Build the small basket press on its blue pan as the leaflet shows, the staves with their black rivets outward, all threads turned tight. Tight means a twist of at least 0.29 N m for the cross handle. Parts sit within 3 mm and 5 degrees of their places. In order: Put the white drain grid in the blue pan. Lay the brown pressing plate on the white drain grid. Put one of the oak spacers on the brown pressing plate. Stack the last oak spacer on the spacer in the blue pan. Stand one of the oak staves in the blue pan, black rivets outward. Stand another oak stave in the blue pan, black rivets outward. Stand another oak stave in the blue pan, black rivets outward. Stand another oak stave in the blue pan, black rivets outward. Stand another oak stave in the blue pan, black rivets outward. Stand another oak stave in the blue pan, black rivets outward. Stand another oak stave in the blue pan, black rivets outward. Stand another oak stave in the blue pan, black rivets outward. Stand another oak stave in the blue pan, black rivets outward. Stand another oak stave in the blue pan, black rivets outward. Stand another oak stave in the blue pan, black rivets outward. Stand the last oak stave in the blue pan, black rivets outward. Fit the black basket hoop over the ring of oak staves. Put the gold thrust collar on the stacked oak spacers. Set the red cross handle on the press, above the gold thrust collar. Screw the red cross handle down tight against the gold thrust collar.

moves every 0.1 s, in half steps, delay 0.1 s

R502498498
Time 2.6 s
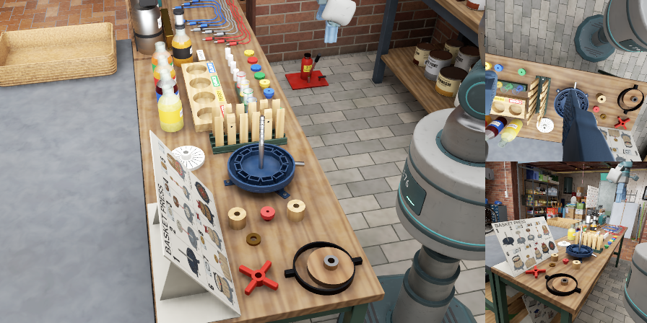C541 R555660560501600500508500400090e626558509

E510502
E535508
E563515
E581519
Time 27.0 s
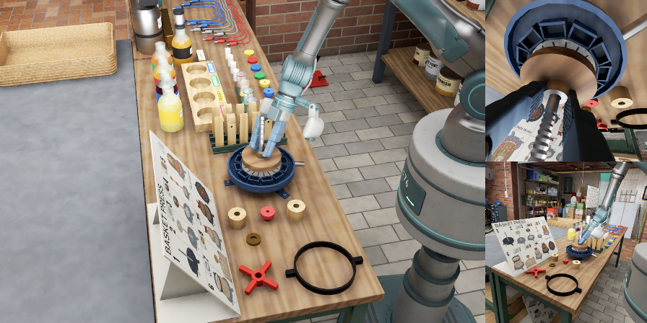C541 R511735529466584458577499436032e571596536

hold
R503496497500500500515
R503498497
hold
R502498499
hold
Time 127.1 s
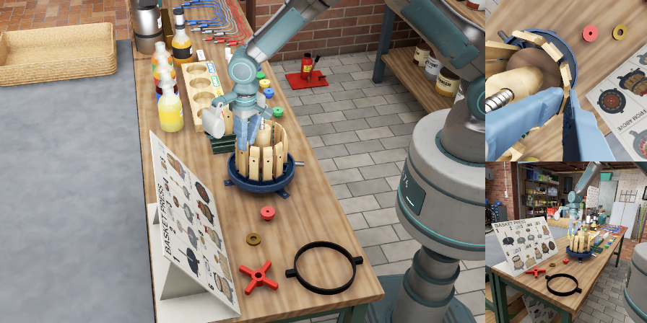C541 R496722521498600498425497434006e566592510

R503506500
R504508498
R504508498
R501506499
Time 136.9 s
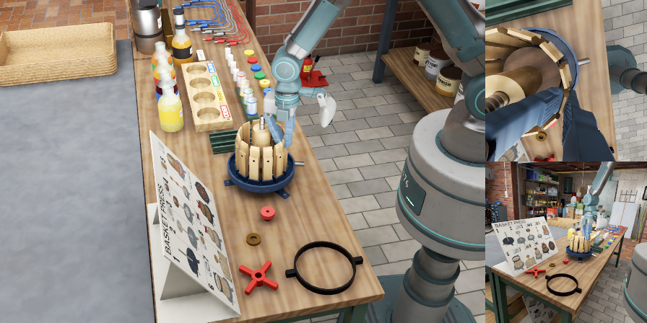C541 R526724527503600499595497468006e577581514

R502498499
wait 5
R504498499500500500510
hold
hold
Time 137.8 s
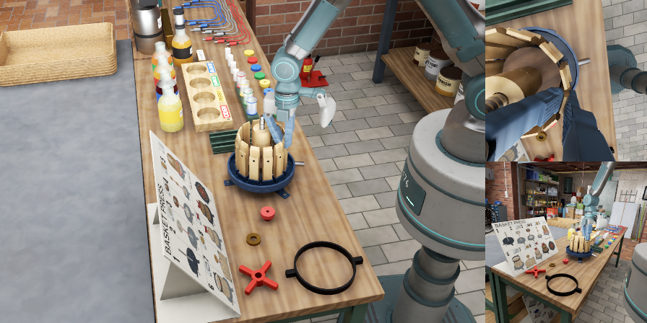C541 R526724527503600499595497468006e577582514

hold
hold
hold
R503484497
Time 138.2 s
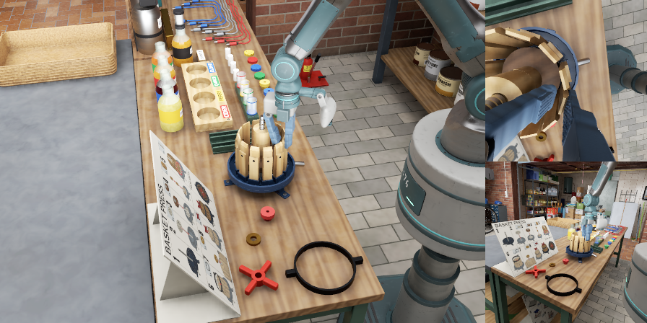C541 R526724528503600499595496468016e577582514

R505460496
R506444492500502500513
R504446482500504500500
R499464458500510500500
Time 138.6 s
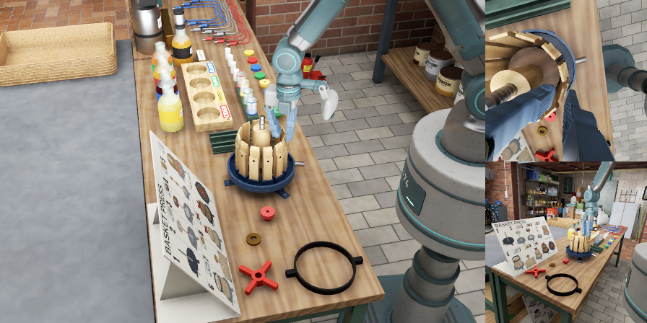C541 R527716527503600499594497467026e581578513

R493486424500518500500
R488502398501526502500
R487516384501532502500
R488528382500536500500
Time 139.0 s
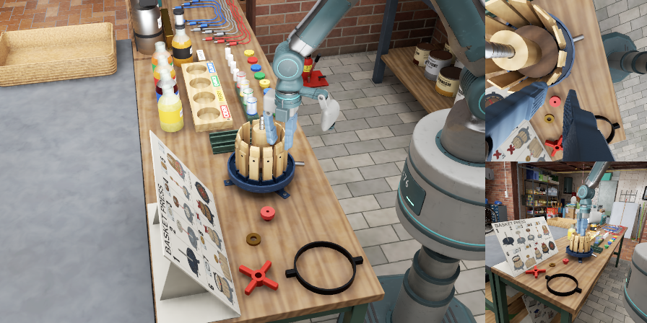C541 R525714510502600499589498454029e583575505

R489536381498540501500
R490544385499548503500
R495554391500556503500
R499562392499556501500
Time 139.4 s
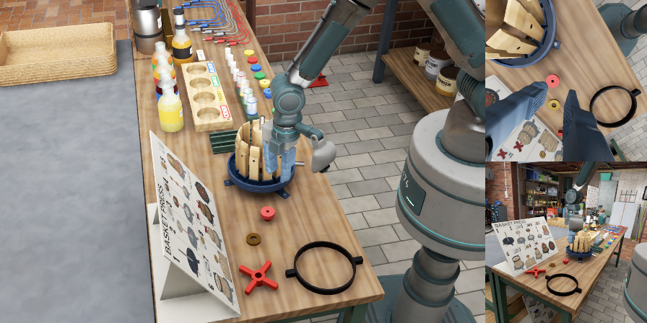C541 R522721489502600500573499432029e577580493

R503562394499550502500
R505560393499542502500
R506560392498534503500
R507560392498530504500
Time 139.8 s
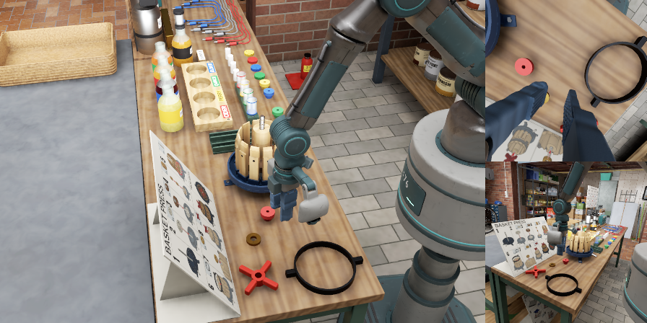C541 R522736464501600501541500409029e570589479

R506560394497528501500
R505556406497524501500
R505552428497518501500
R504538455498512501500
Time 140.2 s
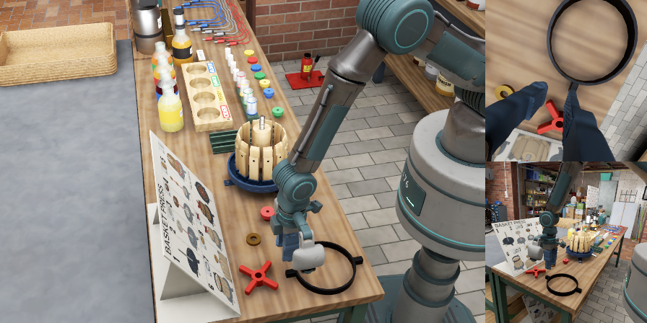C541 R523748443500600501523501403029e566599463

R503518480
hold
hold
hold
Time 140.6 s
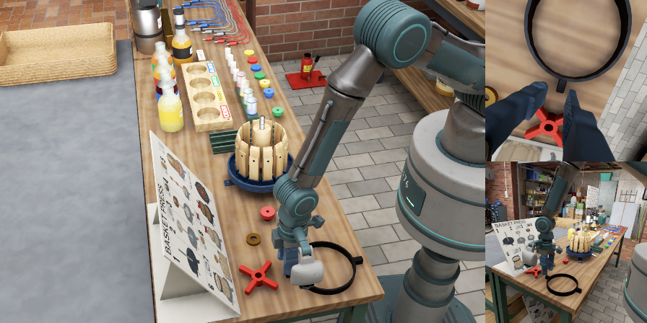C541 R523752439500600500520500402029e564604459

R502498502500500500500
R502500502
R504516503500498500500
R505534503
R507542506500498500500
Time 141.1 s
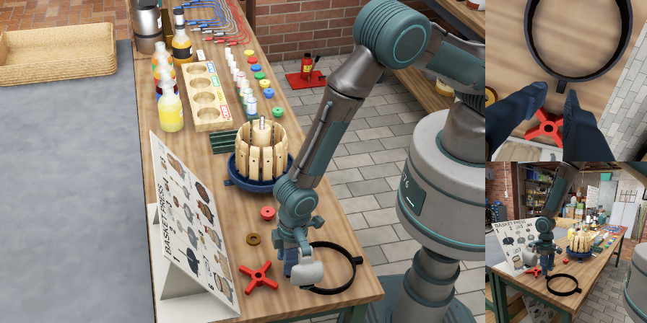C541 R523754439500600500520500402029e564605459

R509534508500498500470
R507518508
R505504505
hold
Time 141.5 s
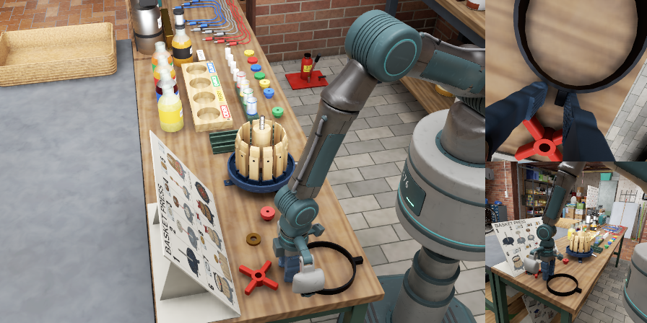C541 R524761440500600500521500402029e561610457

hold
hold
R502494502
R502476502
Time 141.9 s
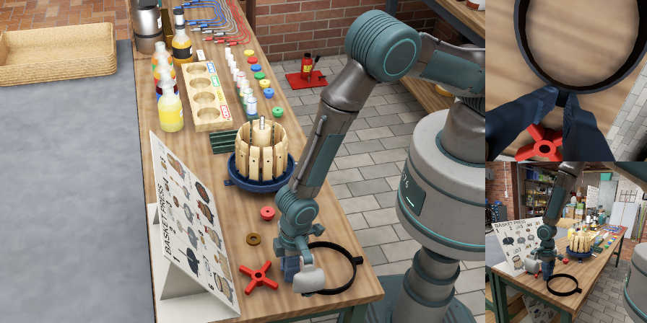C541 R524761440500600500521500402013e561610458

R502452500
R502432500
R501424504
R498424516
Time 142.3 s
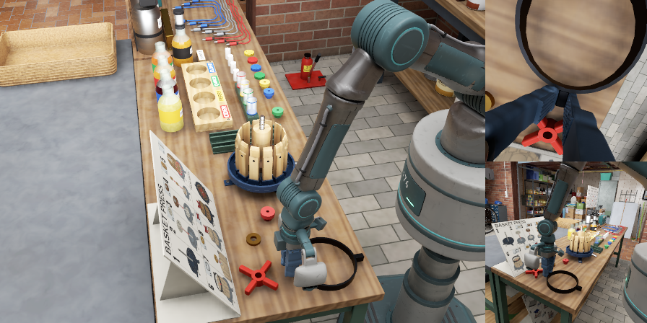C541 R524753440499600500521500402013e564604459

R491422533
R481418557
R474414576
R472416588500502498500
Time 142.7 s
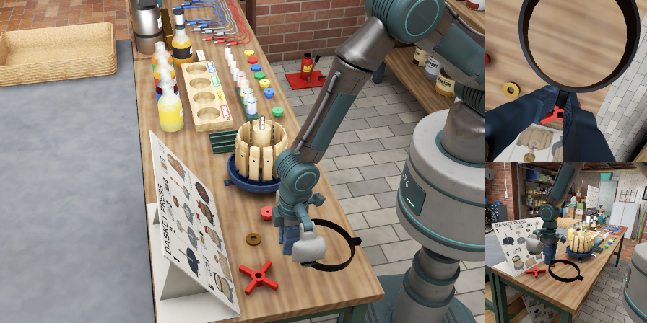C541 R522738446499600500522500402013e570593466

R471420592
R469422593
R467424593
R467424595
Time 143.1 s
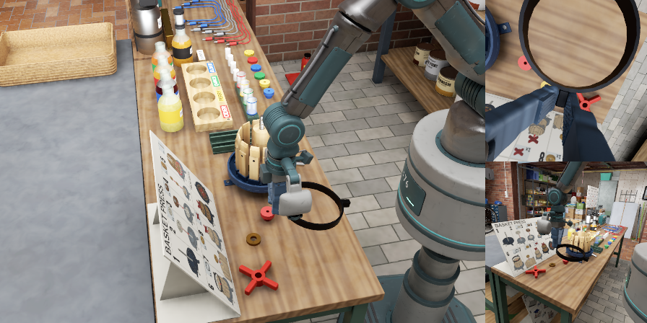C541 R516722464499600499521499402013e575583480

R466426597
R466428597
R462430596
R460434598
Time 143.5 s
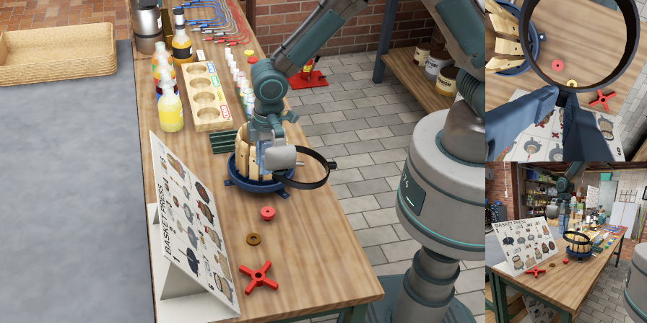C541 R509707484500600499521499402013e579578491

R459440600
R455460603
R450482604
R446510603
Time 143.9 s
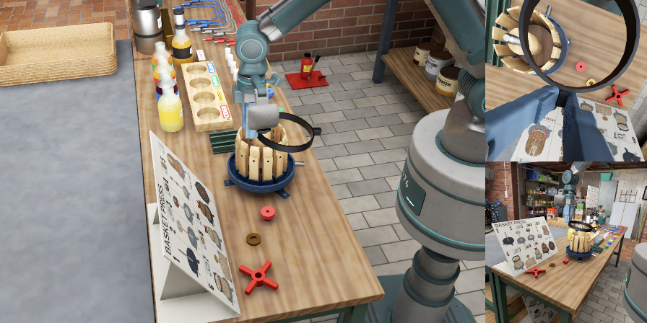C541 R500695505500600499521499402013e579578501

R448532597502502500500
R459544575
R473544549
R489526522
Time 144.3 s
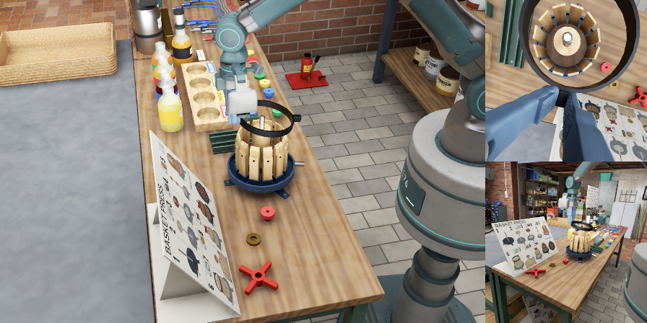C541 R489701525500600499520499402013e570587510

hold
hold
hold
R501494496502500490500
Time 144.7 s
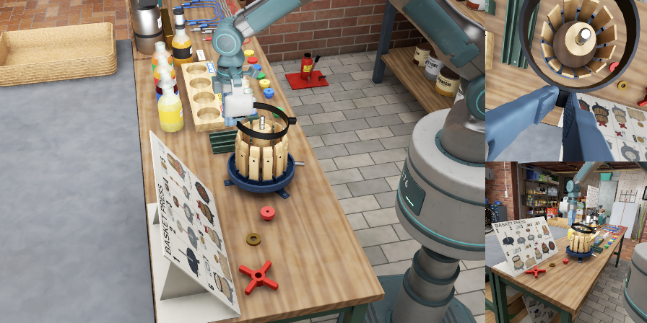C541 R487705528499600500520500402013e568590512

R501492494504500482500
R503494495503500476500
R505498497503500474500
R506498499502500482500
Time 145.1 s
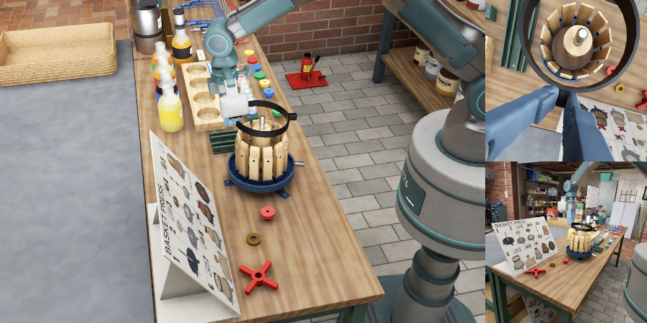C541 R487705527509600501520499402013e564594511

R505496497502500492500
R505494497
hold
R502500498
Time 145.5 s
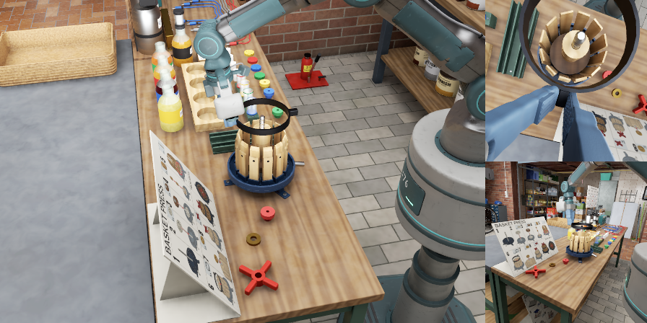C541 R487705527516599502520498402013e561597511

R502518498
R502536498
R503546497
R505542497
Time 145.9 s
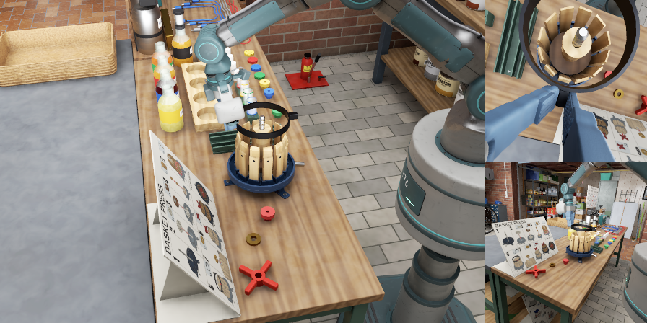C541 R487709527516599502520498402013e559600511

R505534497
R504524499
R504520499
R504520499
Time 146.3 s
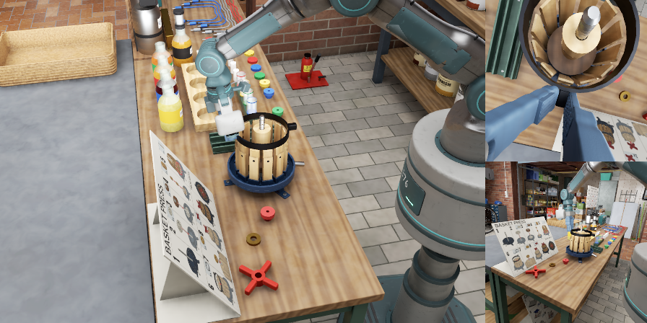C541 R487718527516599502520498402013e557603512

R502518498
R502518498
R502516498
R504512499
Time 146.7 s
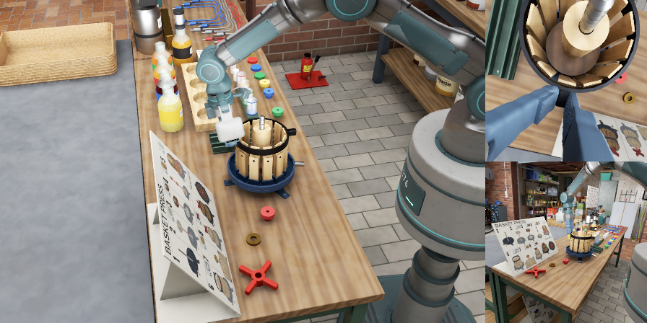C541 R487723527516599502520498402013e555606512

hold
R502498498
hold
hold
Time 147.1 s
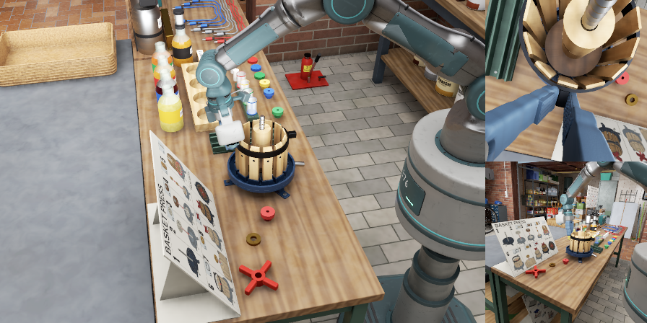C541 R487725527517599502520499402013e554607512

R503498497500500502510
R503498497500500502509
hold
hold
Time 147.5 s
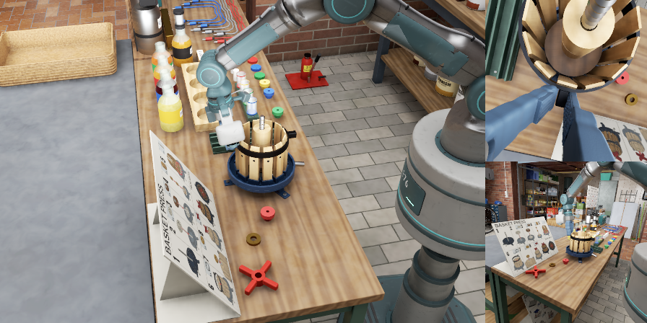C541 R487725527516599502520499402022e555607512

hold
hold
R500482498
R495456493
R495442485500500500528
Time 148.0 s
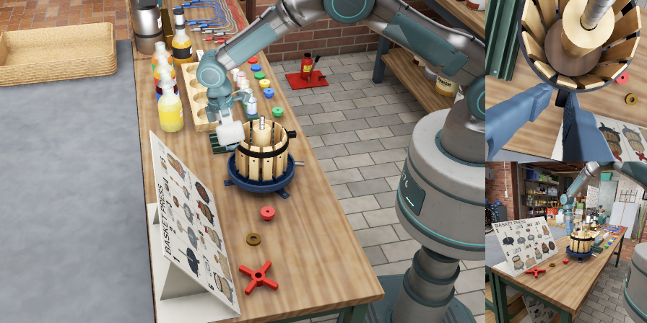C541 R487724527516599502520498402022e555607512

R501450474500500502500
R510474451497496505500
R519498418496492509500
R526522395495488515500
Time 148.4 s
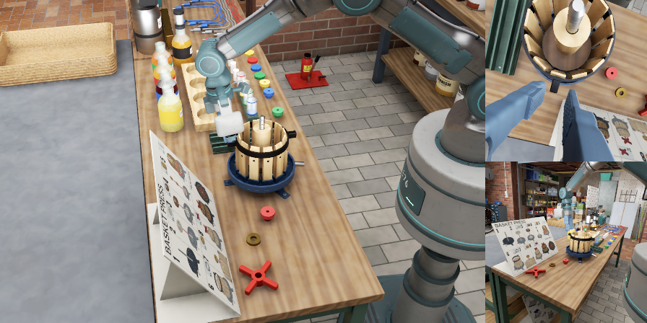C541 R487715521514599501521498402044e558601509

R528540385490484522500
R530554390484476527500
R530566396481466530500
R534576404482464526500
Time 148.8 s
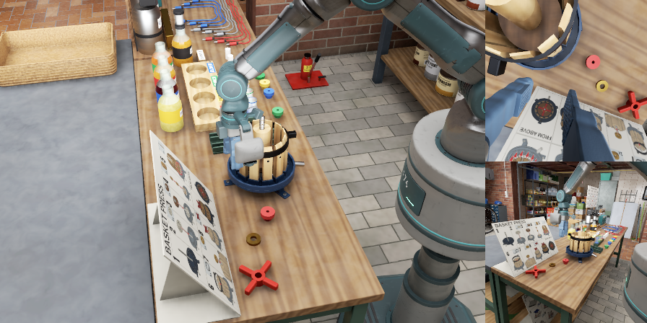C541 R491721502502600497530496405050e562594500

R538580409486466516500
R540582410491468504500
R540584410495470497500
R538576419496474495500
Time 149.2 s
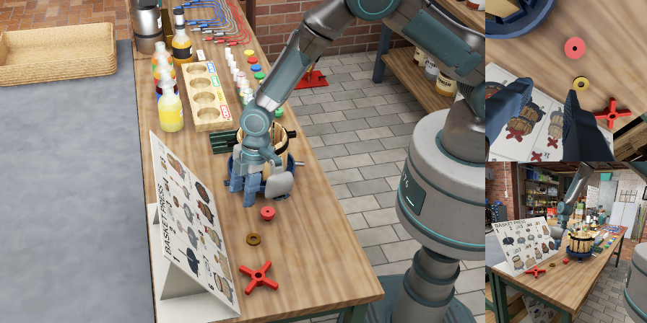C541 R499740479491598485556492418050e559598492

R528564439496478495500
R518542463497484497500
R508520485
hold
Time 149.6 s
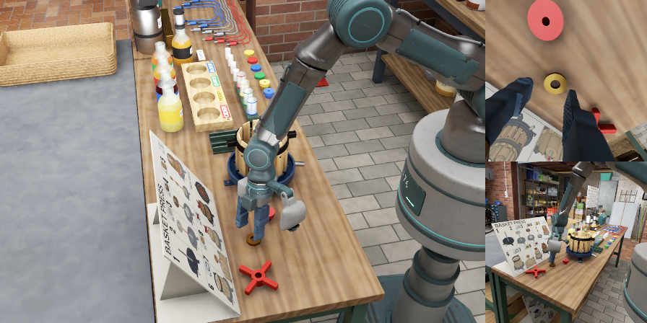C541 R505754466497598482568489428050e554608484

hold
hold
hold
hold
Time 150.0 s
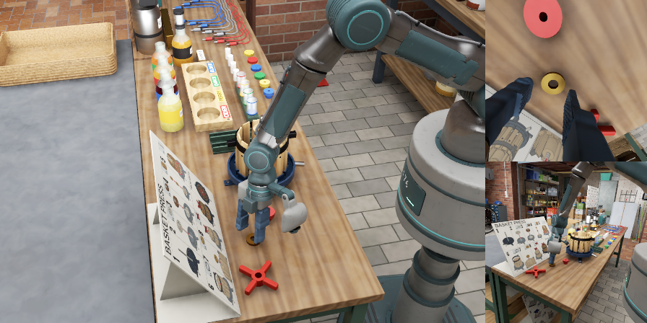C541 R505754466497598482569489428050e554608484

R503498503
hold
R501496501
hold
hold
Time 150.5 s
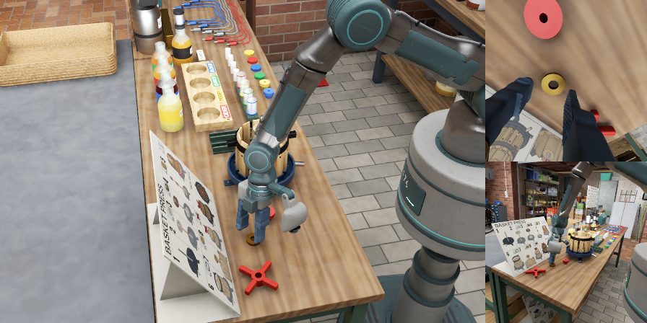C541 R505754466497598482569489428050e554608484

R500512500
R500526500
R499530501
R497522503
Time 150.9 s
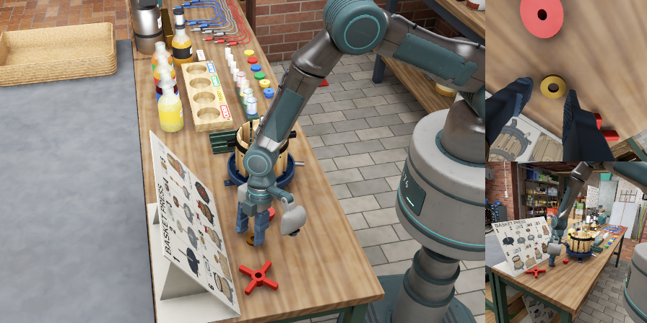C541 R505758466497598482569489428050e553610484

R500512503499500501500
hold
hold
R501500501500500500474
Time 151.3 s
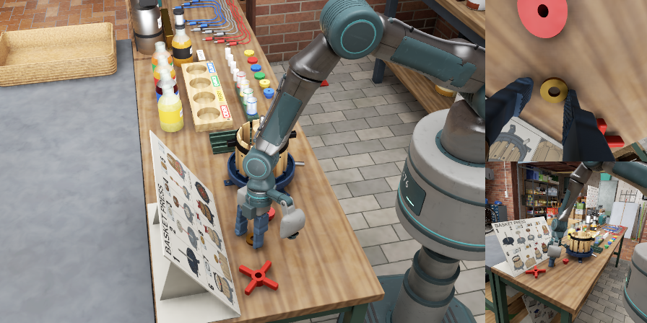C541 R504760466497598481569489428050e551613484

hold
hold
R503498500
hold
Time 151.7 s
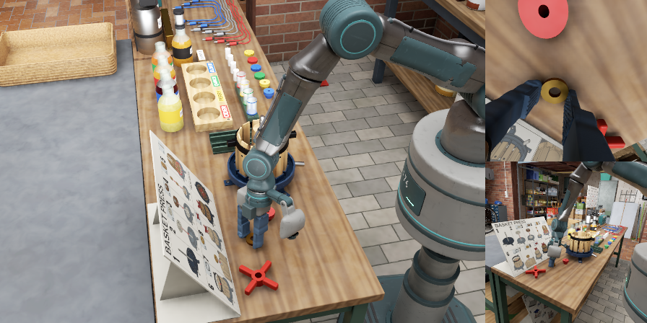C541 R504760466497598482569489428038e551613484

hold
R503466506
R503432514
R504402537500502500500
R507396559
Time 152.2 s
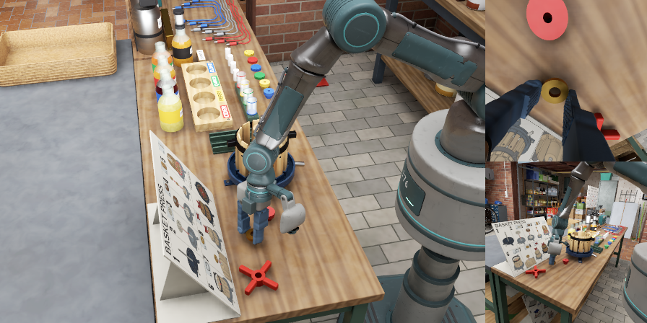C541 R504754467496598481569489428038e554608485

R507394578500504500500
R507396583501506499500
R509396582501506499500
R509394577501506499500
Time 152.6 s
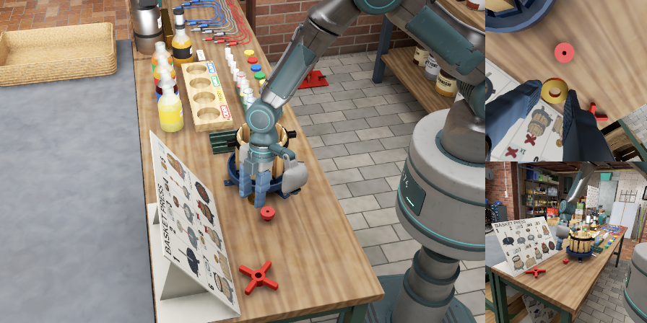C541 R506733481496598481567489426038e564592495

R508392576501506498500
R508392577501506498500
R508404587501506498500
R512420600501506498500
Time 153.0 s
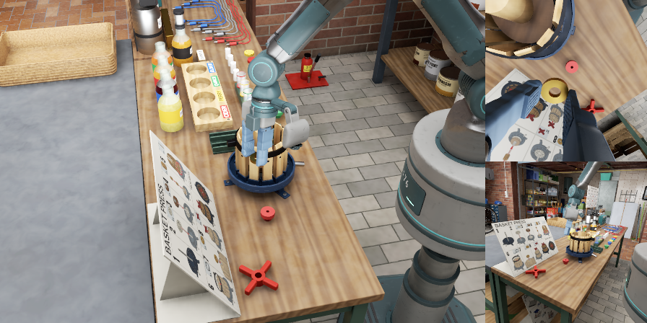C541 R507711497495598481564489424038e577580503

R513444612
R513466617500504500500
R511490597500504500500
R509506567503506500500
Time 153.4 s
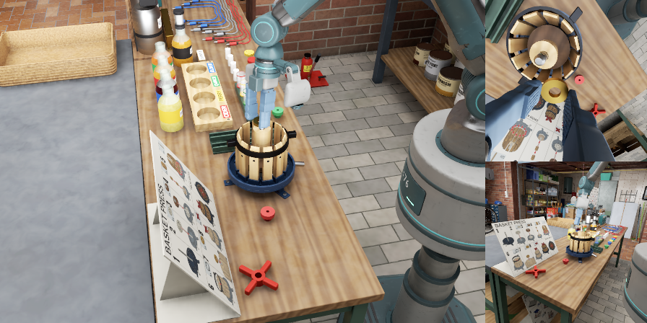C541 R509699516495598481561488422038e584576513

R506508532
hold
hold
hold
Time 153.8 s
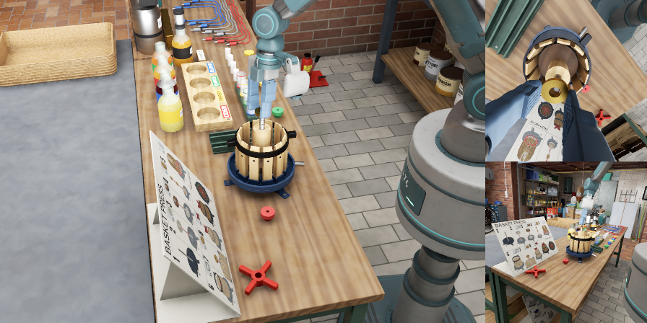C541 R510700529495598482559488420038e584576517

hold
R501498498
R502498497
hold
R502498497
hold
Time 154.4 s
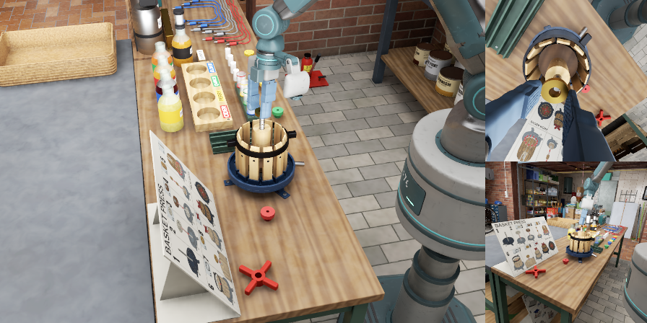C541 R510700529495598482559489420038e584577516

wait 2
R504506495
R503518492
R504526495
R504528498
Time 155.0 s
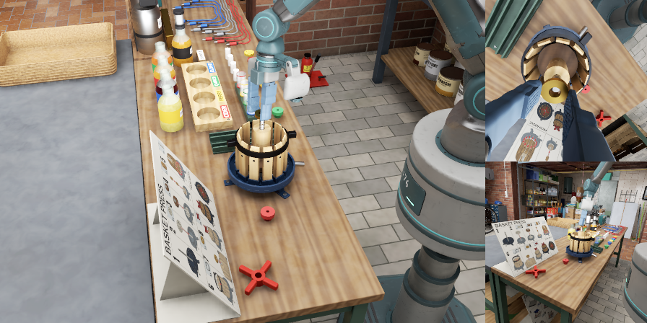C541 R510702528495598482559489420038e583577516

R503530500
R502534497
R502530497
R501522498
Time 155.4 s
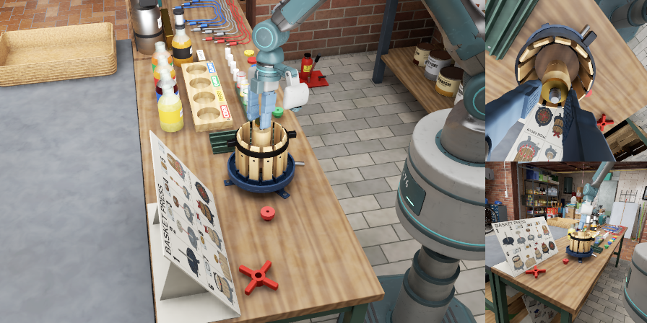C541 R511709528495598482559489420038e579580518

R503510500
hold
hold
R501498498
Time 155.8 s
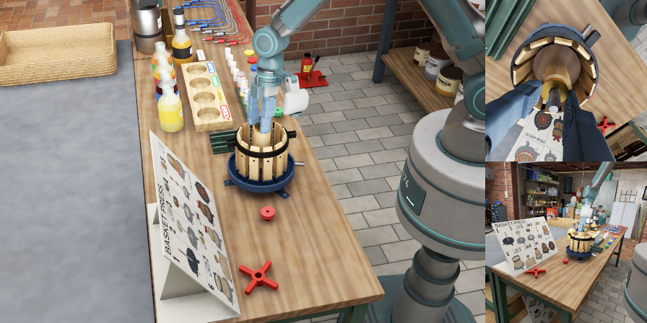C541 R511712528494598482559489420038e578581518

hold
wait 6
R501496498500500500514
hold
hold
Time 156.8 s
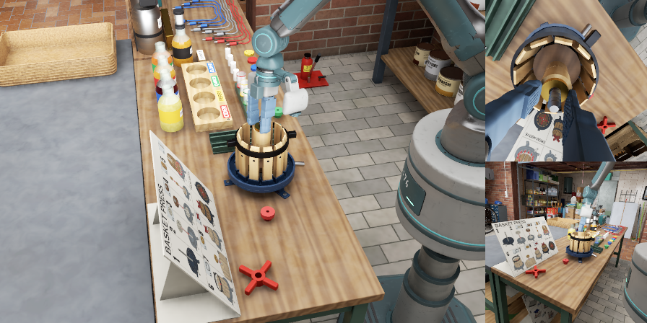C541 R510712528495598482559488420038e578582518

hold
R503498500
R504482498
R506456495
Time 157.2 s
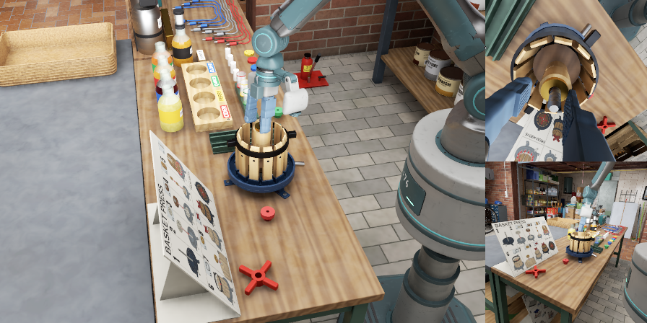C541 R510712528495598482559488420052e578582518

R506436492
R504434491502500501510
R501452478
R499476457501502498500
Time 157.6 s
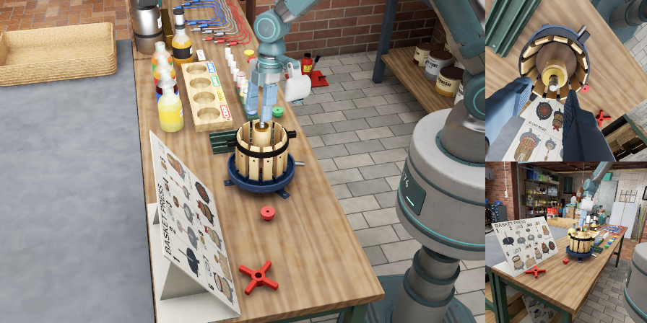C541 R511700527494598483559490420056e584576516

R495500428500504497500
R494520402502506497500
R495534389502506497500
R494540387502508497500
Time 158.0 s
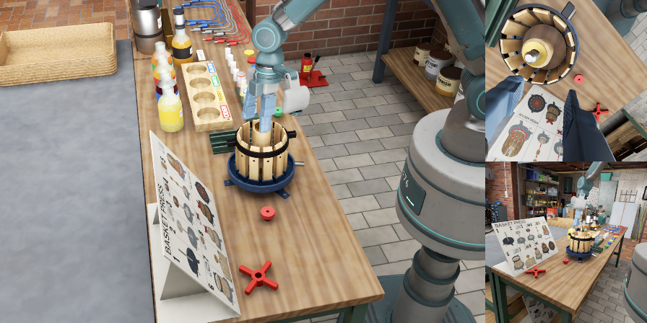C541 R509702511496599484556490418062e584575509

R494542390501508498500
R494544391501510498500
R494548393502510497500
R493550394502512497500
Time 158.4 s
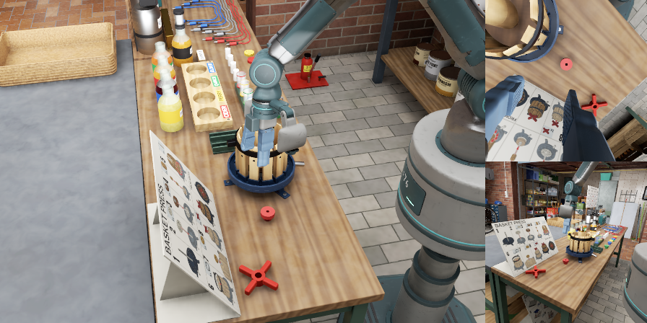C541 R508711488497599487550490414062e577579498

R495552396503520495500
R499554402504530493500
R502558405503532493500
R504564406502526496500
